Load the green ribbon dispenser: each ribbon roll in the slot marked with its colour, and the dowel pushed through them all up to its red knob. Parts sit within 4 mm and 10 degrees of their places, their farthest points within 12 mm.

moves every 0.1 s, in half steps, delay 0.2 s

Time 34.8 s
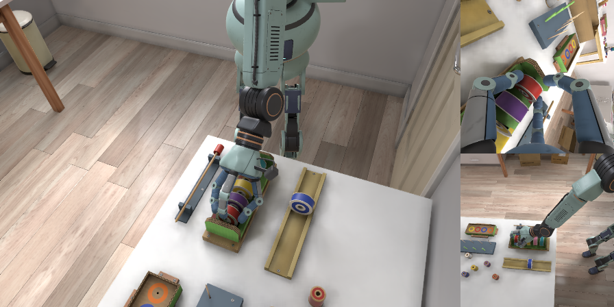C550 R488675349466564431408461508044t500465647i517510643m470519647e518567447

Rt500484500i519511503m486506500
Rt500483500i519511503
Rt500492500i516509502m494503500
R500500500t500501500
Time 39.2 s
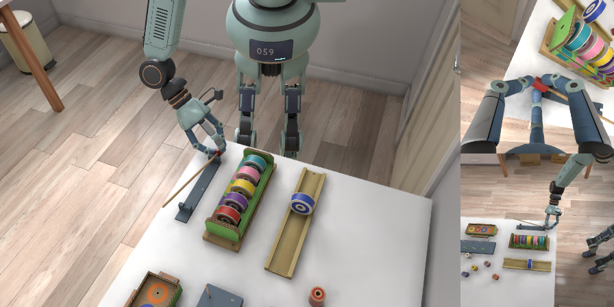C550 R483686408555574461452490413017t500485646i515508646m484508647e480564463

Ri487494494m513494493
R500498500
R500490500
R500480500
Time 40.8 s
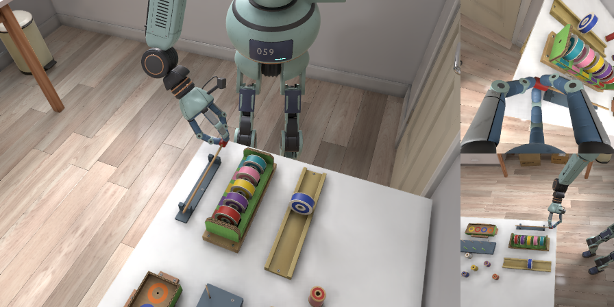C550 R487680414557572460452491413012t500488644i514506646m486506645e481558466

R564502592496500489500m513497494
R564500592497500487500
R564502592497500487500
R564502590497500487500
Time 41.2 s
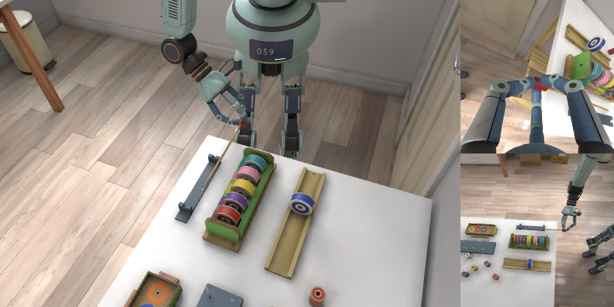C550 R501680432562566458450492414012t500488644i514506646m486506645e480554470

R567502588495498487500
R571502579495498487500
R577504539
R580502499499500496500m513498494
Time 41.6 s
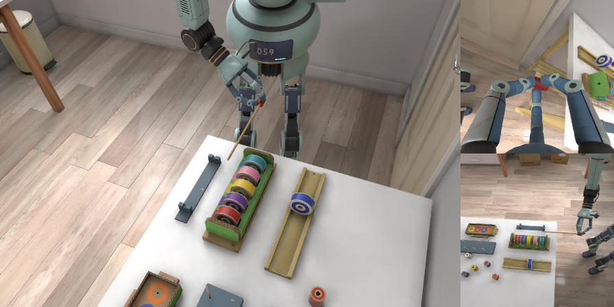C550 R515680452568558455449493414012t500488644i514506646m486506645e476557472

R564502479
R539500480i486495493
R517500489t500504498
hold
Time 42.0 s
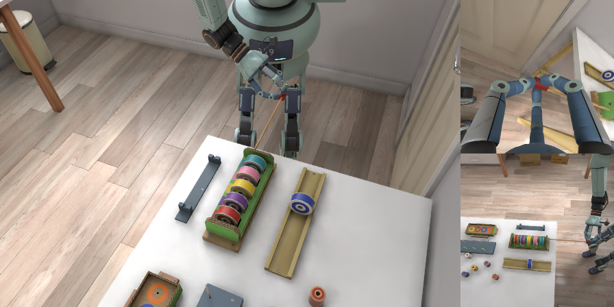C550 R531680455571554454449494414012t500489644i514507646m486507645e480561465

hold
Ri486496493
hold
R499498494
R497498487
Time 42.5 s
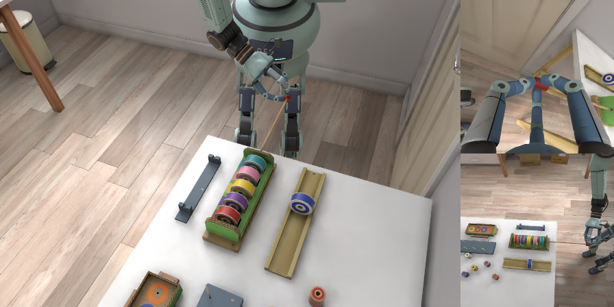C550 R533680453571554454449494414012t500489644i514507646m486507645e483561463

R497498485
R496498489
Ri485496492
hold
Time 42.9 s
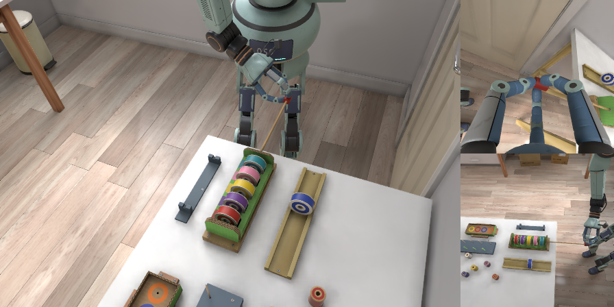C550 R533680451571554455449494414012t500489644i514507646m486507645e484560463

hold
R498500491
R494498482m514498494
R488496469502500498500
R483498457
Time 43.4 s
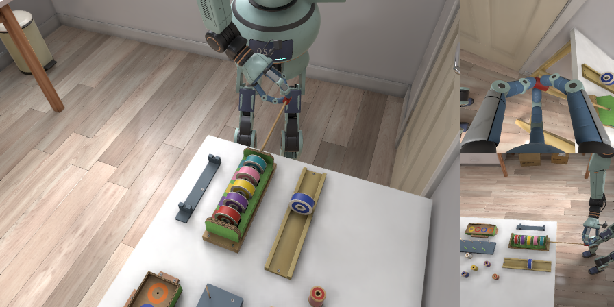C550 R532679450571554455449494414012t500489644i514506645m486507645e484560463

R474498441498502502500t500504498
R469498428496504501500
R468498423496508501500
R466498421496510501500t500504498
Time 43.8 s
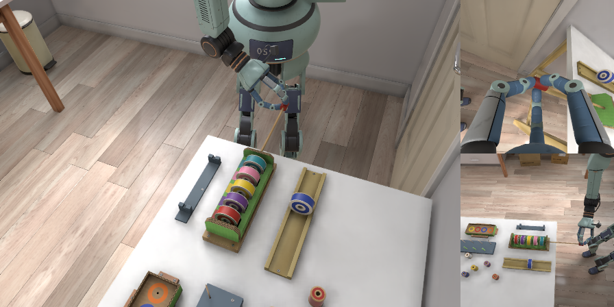C550 R529679442571554455449495414012t500488645i514506645m486507645e486558463

R466498423495508503500
R469498428495508503500
R476498443496508501500
R483498464
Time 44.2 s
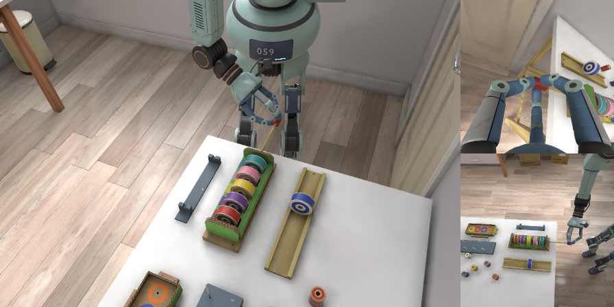C550 R522679426568554450445492417012t500488644i514506645m486506646e488559461

R492500482
R497500493i485496492
Rt500503499
hold
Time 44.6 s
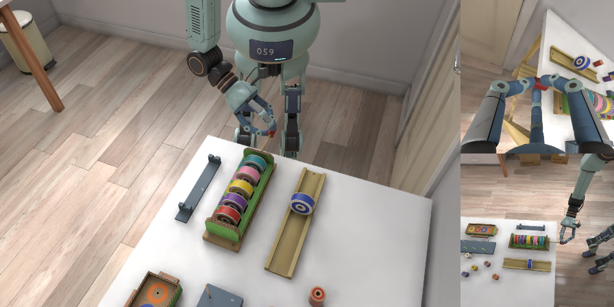C550 R518679417566554447443491419012t500488644i513506645m486507646e489560460

R498500498m515498493
R492502488498498502500
R485504476496496501500
R477502456
R474500443m515499493
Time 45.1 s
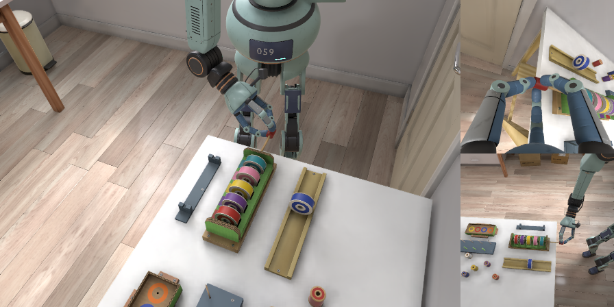C550 R517679416566554447443490418012t500488644i513506645m486507646e489560460

R479500448
R483500464
R492500482
R497498493
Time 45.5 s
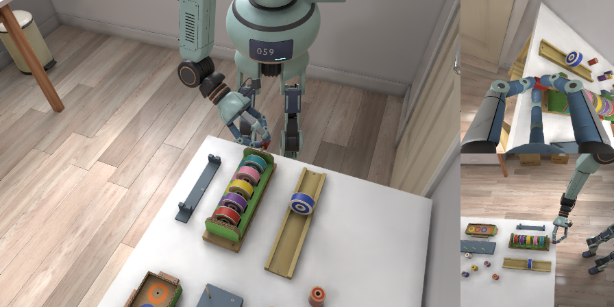C550 R512680406567553448444489418012t500488645i513506645m486506646e488563458

Ri484496492m516499493
Rm515499493
R500500498
R497500495498496502500t500502499
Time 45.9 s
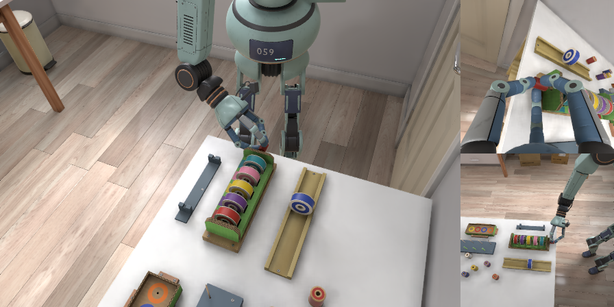C550 R511679404566553447444489418012t500488645i513507645m485507646e488564458

R494500490498494502500m516499493
hold
hold
Rm516500493
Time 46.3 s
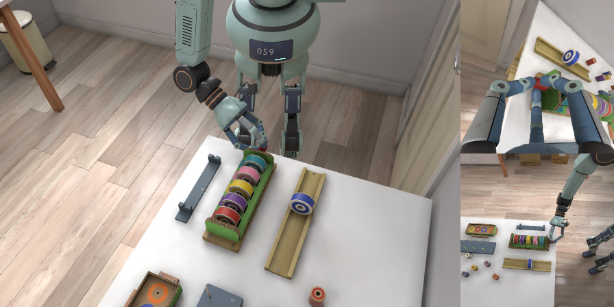C550 R511680403567553449446488417012t500488645i513507645m485506646e488564458

hold
R498500498
R497500493498500502500
R494500489
R496500489496504501500
R498500491493508503500
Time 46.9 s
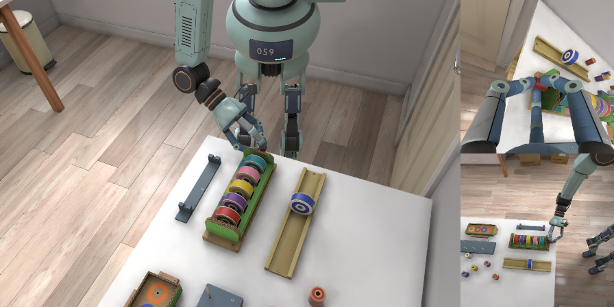C550 R510680402567553448446487417012t500488644i513507645m485507646e488565458

R497500495489516504500m516501493
R499500496487522505500
R498500498491516504500
Ri485496492m517500493
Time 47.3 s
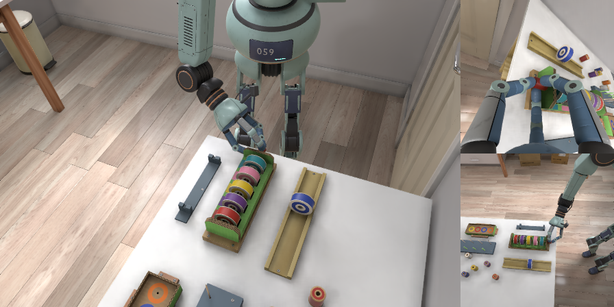C550 R510680401562551440440481422012t500488644i513506645m485506646e488565458

Rm517499492
Rt500506497i489495494m512495493
Rt500504498i491497496m509496496
Rt500501500i497499499m503499499
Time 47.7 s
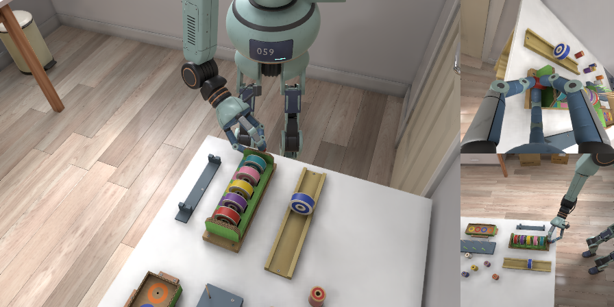C550 R510680401558550436437478426012t500488644i513506645m486506646e489564458

R500500498t500499500i501501500m499501500
R500500500t500497500i503502500m497503500
Rt500495500i505503500m495504500
R500500502t500492501i506505501m495505501
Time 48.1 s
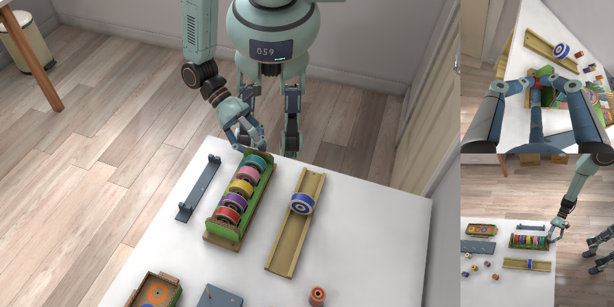C550 R509680400558550436437478426014t500486645i514506645m485506646e489564458

R499500504t500493501m495506501
R495494511t500495501m495506502
R489486524t500493501i506504501m491508501
R484472546t500482501i515510501m483511501
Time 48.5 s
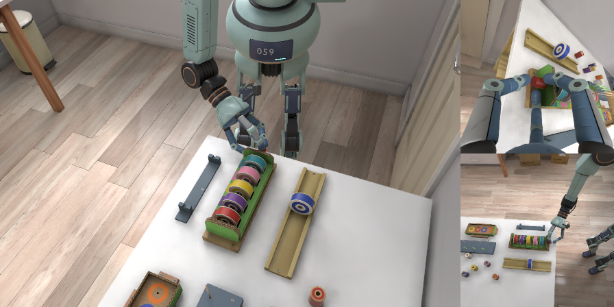C550 R509679401558550436437478426027t500478646i519510646m481510646e489564458

R480458563t500483501i515510501m486508500
R482448572t500488500i511507500m491505500
R485450568
R491462551
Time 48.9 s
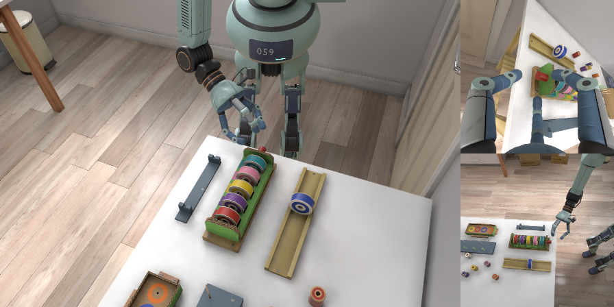C550 R506672412558550435436478426061t500461647i533519647m466520647e486558463

R495476532
R497488516
hold
hold
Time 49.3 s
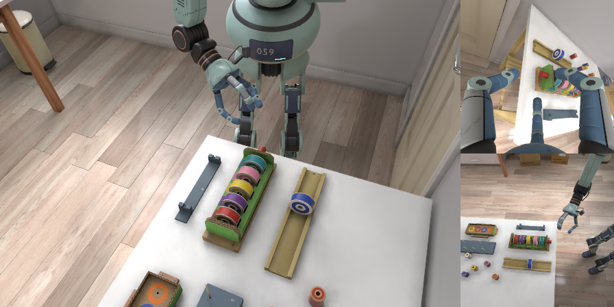C550 R504665422558550436436478426067t500459647i536521647m464521647e485549471

hold
hold
hold
hold
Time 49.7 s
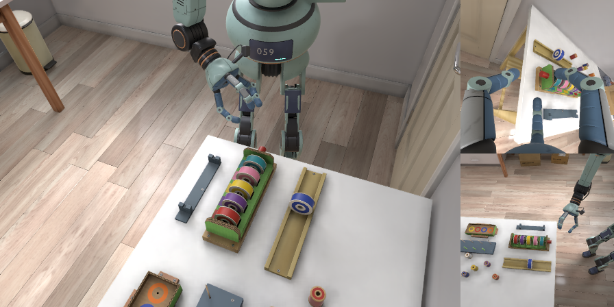C550 R504665422558550436437478426067t500459647i536521647m464521647e485549472

hold
hold
hold
hold
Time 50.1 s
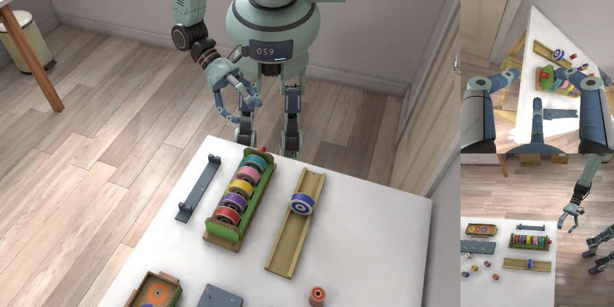C550 R504665422558550436437478426067t500459647i536521647m464521647e485549472

done
